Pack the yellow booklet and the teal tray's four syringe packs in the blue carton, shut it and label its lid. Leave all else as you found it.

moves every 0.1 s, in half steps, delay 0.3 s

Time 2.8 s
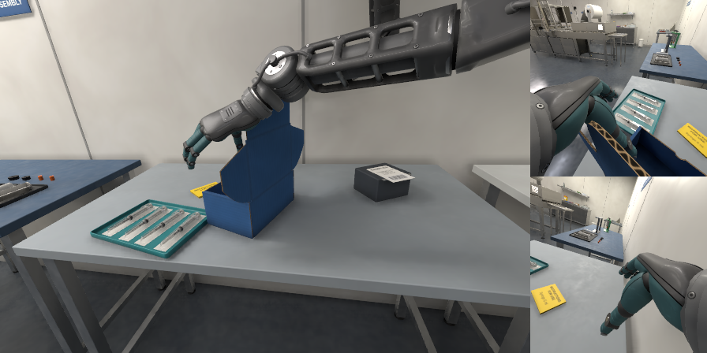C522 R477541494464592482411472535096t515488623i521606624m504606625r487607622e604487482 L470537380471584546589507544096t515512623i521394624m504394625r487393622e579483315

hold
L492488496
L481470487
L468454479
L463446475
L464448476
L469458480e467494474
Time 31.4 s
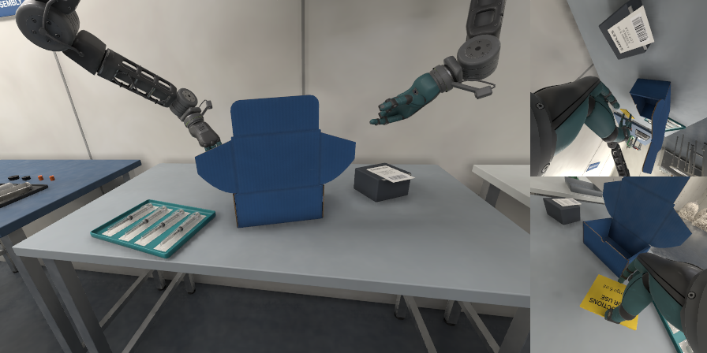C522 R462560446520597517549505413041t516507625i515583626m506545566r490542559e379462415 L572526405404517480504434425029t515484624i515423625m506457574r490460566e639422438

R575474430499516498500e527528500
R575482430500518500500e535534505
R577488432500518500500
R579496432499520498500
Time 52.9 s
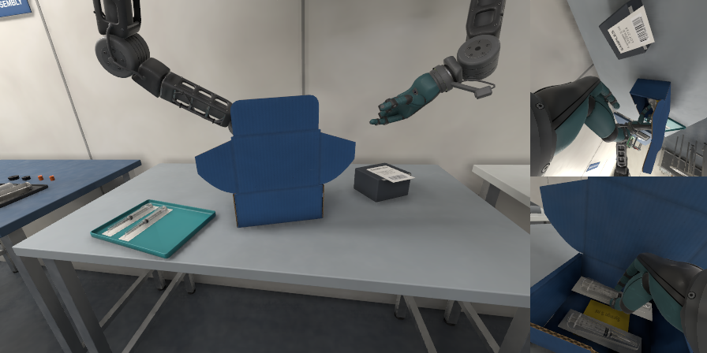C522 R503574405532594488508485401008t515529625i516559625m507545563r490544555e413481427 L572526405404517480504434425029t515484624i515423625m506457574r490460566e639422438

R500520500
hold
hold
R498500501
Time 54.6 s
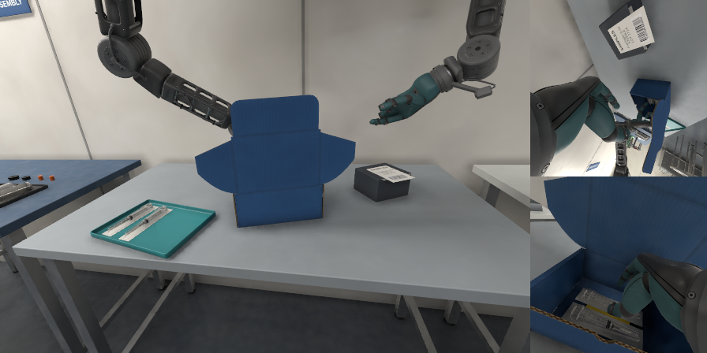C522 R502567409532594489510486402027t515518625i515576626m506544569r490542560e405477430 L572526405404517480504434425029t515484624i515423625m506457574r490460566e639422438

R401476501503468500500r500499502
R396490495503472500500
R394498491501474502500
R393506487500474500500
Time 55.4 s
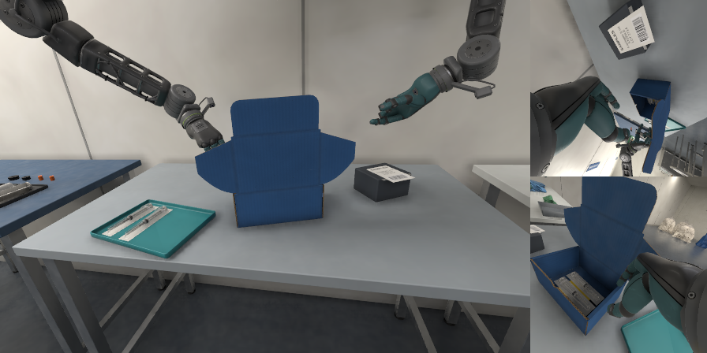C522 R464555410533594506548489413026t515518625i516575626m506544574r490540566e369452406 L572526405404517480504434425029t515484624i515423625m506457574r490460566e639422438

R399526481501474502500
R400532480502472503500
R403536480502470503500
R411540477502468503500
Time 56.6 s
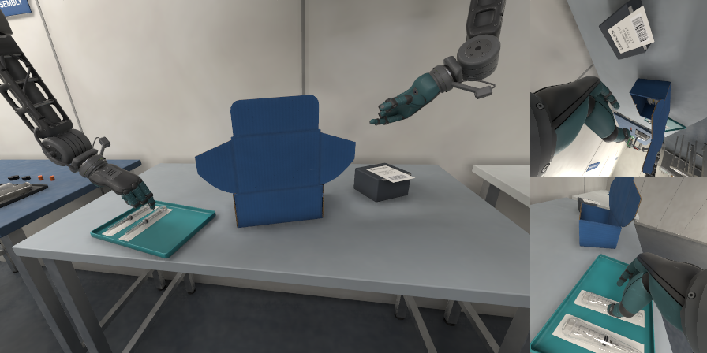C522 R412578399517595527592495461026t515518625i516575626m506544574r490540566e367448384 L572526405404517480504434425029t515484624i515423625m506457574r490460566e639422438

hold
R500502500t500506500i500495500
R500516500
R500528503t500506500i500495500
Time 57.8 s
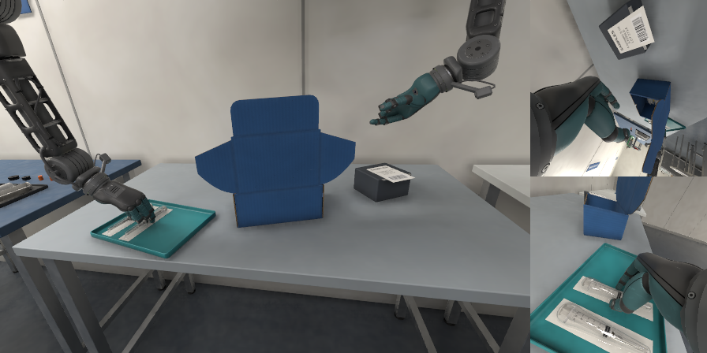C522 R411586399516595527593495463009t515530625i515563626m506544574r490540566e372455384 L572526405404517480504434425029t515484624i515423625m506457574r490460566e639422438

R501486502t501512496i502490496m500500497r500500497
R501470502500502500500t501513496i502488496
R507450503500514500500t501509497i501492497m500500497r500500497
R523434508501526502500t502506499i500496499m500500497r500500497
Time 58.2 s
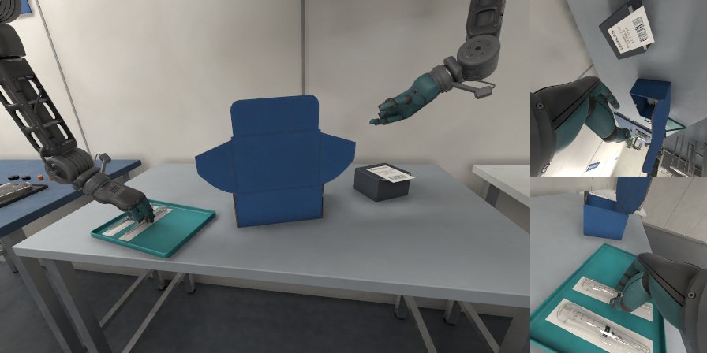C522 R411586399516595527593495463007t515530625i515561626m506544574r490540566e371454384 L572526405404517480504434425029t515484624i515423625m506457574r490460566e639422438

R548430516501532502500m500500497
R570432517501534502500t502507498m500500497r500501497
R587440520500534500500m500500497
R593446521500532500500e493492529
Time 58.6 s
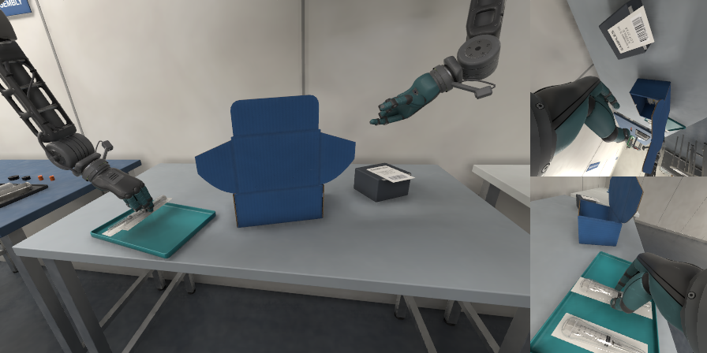C522 R415574400518595526587497451007t514530625i516561625m506544570r490540562e364443387 L572526405404517480504434425029t515484624i515423625m506457574r490460566e639422438

R598454522501528502500
R601460519501526502500i501494498
R604464522502526499500t501506499
R604468522500526500500i501495499
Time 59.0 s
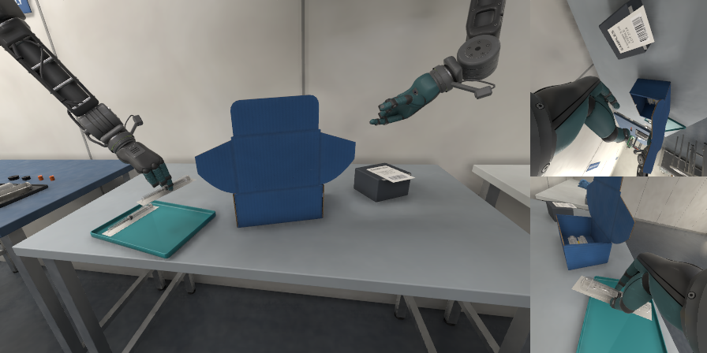C522 R434561404523595521573498432007t515530624i515561626m506544567r490541559e362440394 L572526405404517480504434425029t515484624i515423625m506457574r490460566e639422438

R604472520500526500500
R605476521501526502500
R607480520501526502500
R608484522503526500500
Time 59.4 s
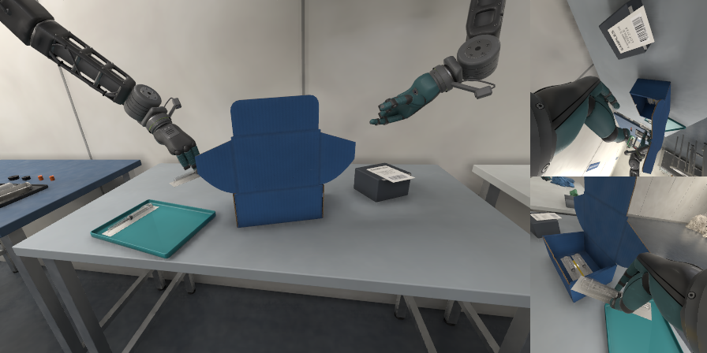C522 R457554409526595517558499419007t515530625i516561626m506544566r490541559e367448405 L572526405404517480504434425029t515484624i515423625m506457574r490460566e639422438

R608492522502528499500
R607500520500530500500
R599510516503534500500
R582522513503536500500
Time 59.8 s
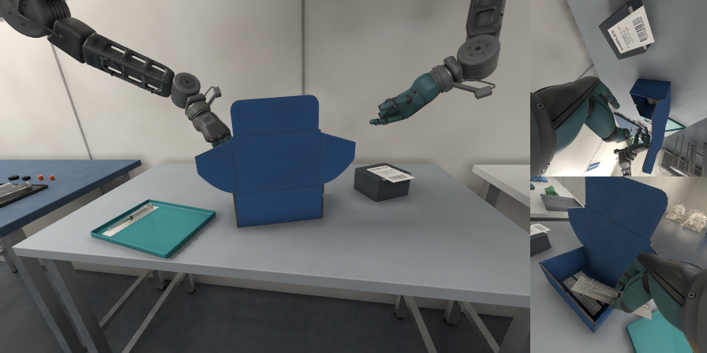C522 R480550413529595513540501409007t515530625i516561626m506544566r490541559e380462420 L572526405404517480504434425029t515484624i515423625m506457574r490460566e639422438

R555530508503530500500
R529530504503524500500
R510518498
R503506500500504500500
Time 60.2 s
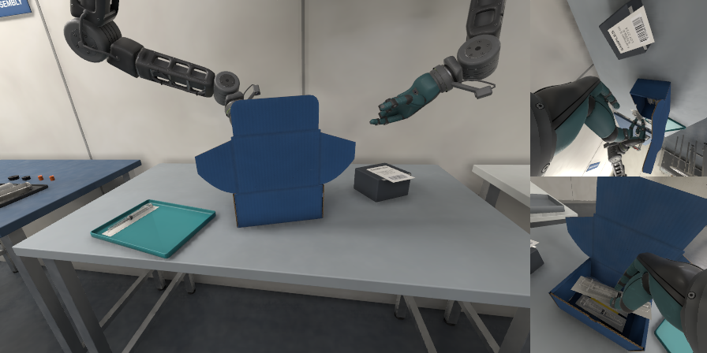C522 R500553416531595507516502401007t515530625i516561626m506544566r490541559e399471434 L572526405404517480504434425029t515484624i515423625m506457574r490460566e639422438

hold
hold
R499524498
R496552498
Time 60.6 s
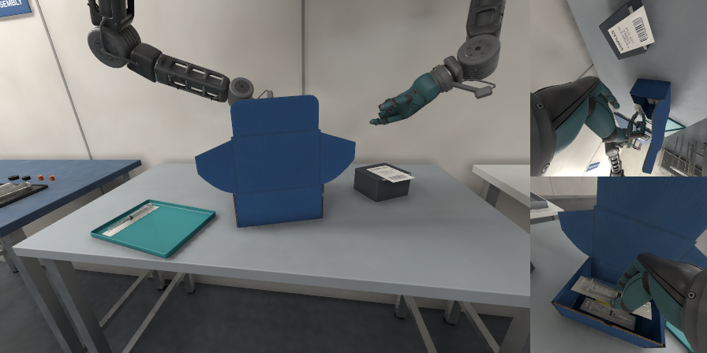C522 R502556416531595505508503400007t515530625i516561626m506544566r490541559e402472435 L572526405404517480504434425029t515484624i515423625m506457574r490460566e639422438

R498570497e524524478
R499576498
R499570498t502507498i500494498
R501554502t502508498i500493498r500501499
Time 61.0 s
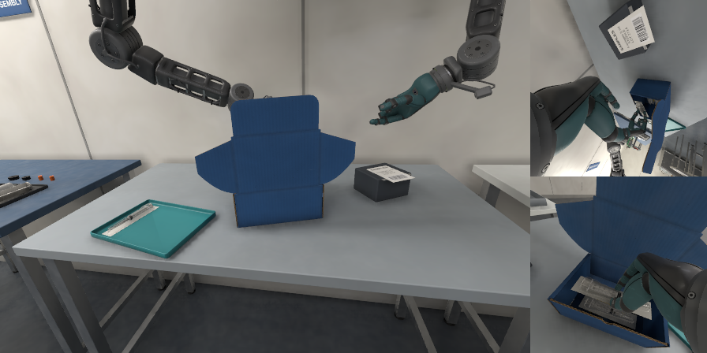C522 R502564416531595505508503400007t515530625i516561626m506544566r490541559e406475433 L572526405404517480504434425029t515484624i515423625m506457574r490460566e639422438

R500536500t502507498i500494498m500500499
R500524500i501495498
R498512501m500500501
R500504500m500500501r500500501
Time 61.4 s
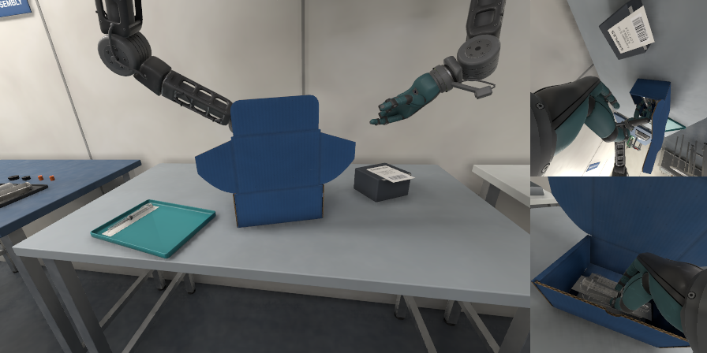C522 R502577416531595505508503400007t515530625i515561626m506544566r490542559e411479431 L572526405404517480504434425029t515484624i515423625m506457574r490460566e639422438

Rt501506499
hold
hold
R500498500t501505499i500496499
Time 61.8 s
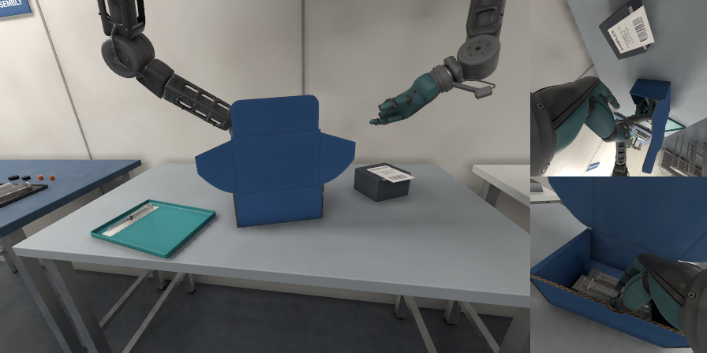C522 R502580416531595505508503400007t516530624i516561625m506544567r490542559e412480430 L572526405404517480504434425029t515484624i515423625m506457574r490460566e639422438

R501494502t500502500i500499500
R500488500t500499500i500501500
R499480498t500496500i500503500
R500458490t500494500i500505500
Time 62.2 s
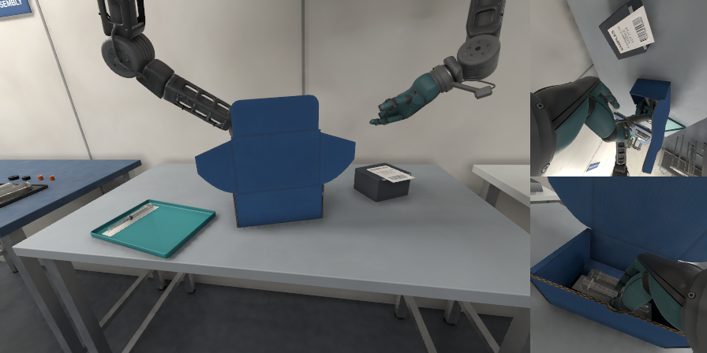C522 R502579416531595505508503400007t516530625i515561625m506544567r490542559e412480430 L572526405404517480504434425029t515484624i515423625m506457574r490460566e639422438

R498438487500498500500t500488500i500514500m500499503r500499503
R486424488500490500500t500491500i500511500m500498504r500499504
R470420489497482500500m500499504r500499505e427468483
R440434491497474500500m500501505r500499504
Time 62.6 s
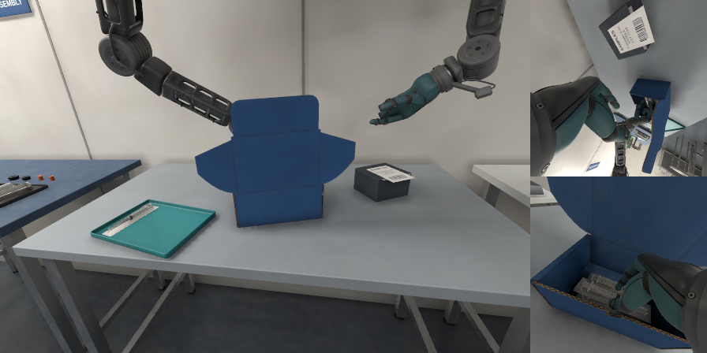C522 R502572415531595505508503400014t516526625i516565625m506544567r490542560e407477432 L572526405404517480504434425029t515484624i515423625m506457574r490460566e639422438

R411456492497470500500
R394476491497470500500i499500500m500501503
R391488491499474498500
R391494491499478498500
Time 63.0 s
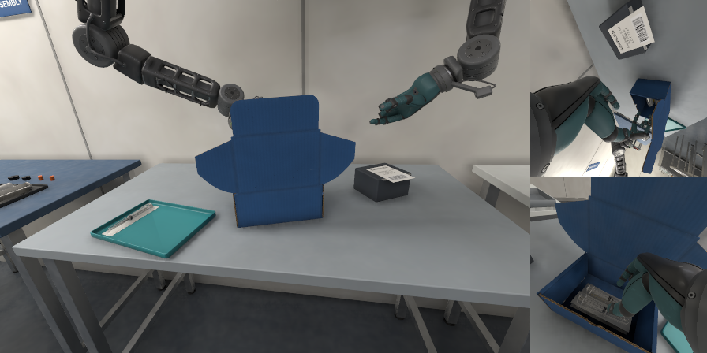C522 R493557413530595509524502403026t515518625i516575625m506543572r490540565e388468425 L572526405404517480504434425029t515484624i515423625m506457574r490460566e639422438

R391500491497478500500
R391504491497478500500
R390508489499478498500
R390512489500478500500
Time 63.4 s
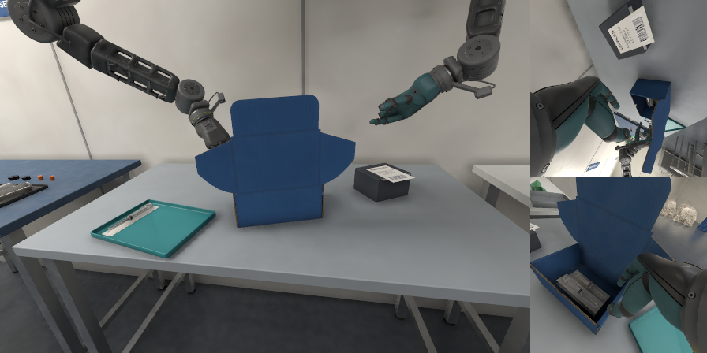C522 R469554411528595513542500409026t515518625i515575625m506544574r490540566e371454412 L572526405404517480504434425029t515484624i515423625m506457574r490460566e639422438

R391514491500478500500
R394516491499478498500
R391520491499478498500
R393526490497478500500
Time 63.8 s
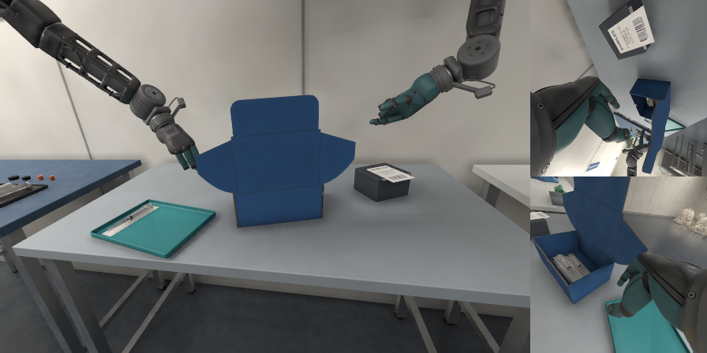C522 R445556409526595517556499417026t516518625i515575625m506544574r490540566e363441399 L572526405404517480504434425029t515484624i515423625m506457574r490460566e639422438

R395530490498476501500
R398536491500472500500
R403542490499468498500
R417552493499466498500
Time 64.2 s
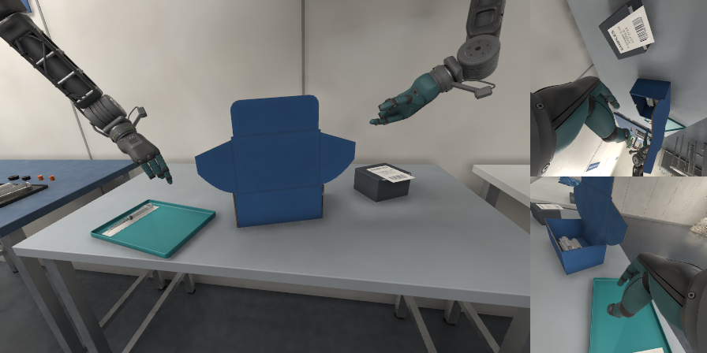C522 R421561407524595520570497428026t516518625i515575625m506544574r490540566e361435392 L572526405404517480504434425029t515484624i515423625m506457574r490460566e639422438

R436558496499466498500
R461558496499472498500
R480552499500480500500
R493532500
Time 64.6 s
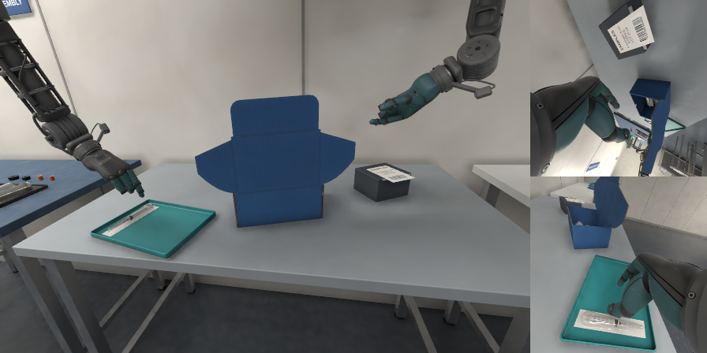C522 R401571405520595524585496447026t516518625i515575625m506544574r490540566e364442390 L572526405404517480504434425029t515484624i515423625m506457574r490460566e639422438

R498512501500496500500
hold
hold
R500514500t499506500i500495500
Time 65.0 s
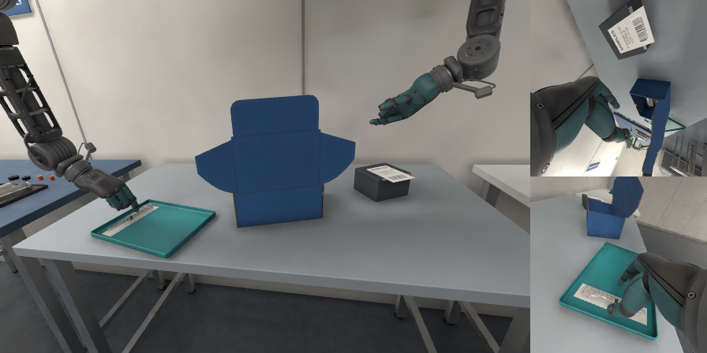C522 R397580405517595526590495458026t516518625i515575625m506544574r490540566e367449390 L572526405404517480504434425029t515484624i515423625m506457574r490460566e639422438

R500530500
R502532499t499506500i500495500
R500522500t500506500i500495500
R499510498t500506500i500495500
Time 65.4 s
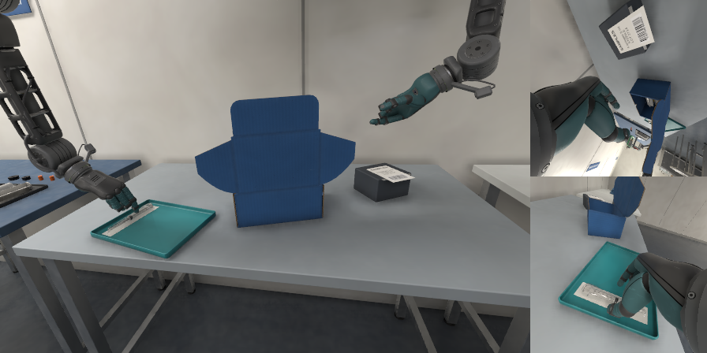C522 R397582405517595526591495458023t515520625i515573625m506544574r490540566e369452391 L572526405404517480504434425029t515484624i515423625m506457574r490460566e639422438

R500504500t500505500i500495500
Rt500506500i500494500
Rt500505500i500494500
Rt500506500i501494500
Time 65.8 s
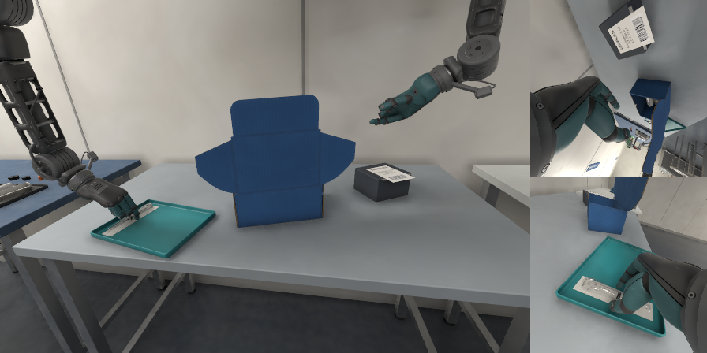C522 R397586405517595526591495458013t515527625i515567626m506544574r490540566e371455392 L572526405404517480504434425029t515484624i515423625m506457574r490460566e639422438

R500498500t499502499i500498499
R500486500t500506498i501494498m500500499
R503470500500502500500t501510497i502491497m500500497r500500497
R515446504500512500500t501508498i501493499
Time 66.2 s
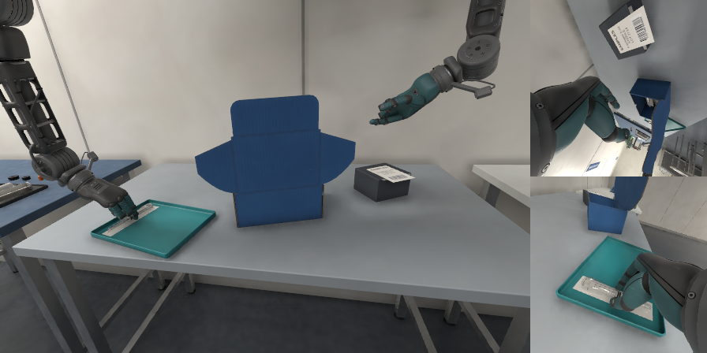C522 R397586405517595526591495458007t515531625i515563626m506544574r490540566e371455391 L572526405404517480504434425029t515484624i515423625m506457574r490460566e639422438

R532428511499524498500t501507498i500495499m500500497r500500497
R556424514499528496500m500500497r500500497e471440501
R580432513499528496500t502508498i501494498m500500497e480452499
R595442509498526497500t502509498i501493498m500500497r500500497
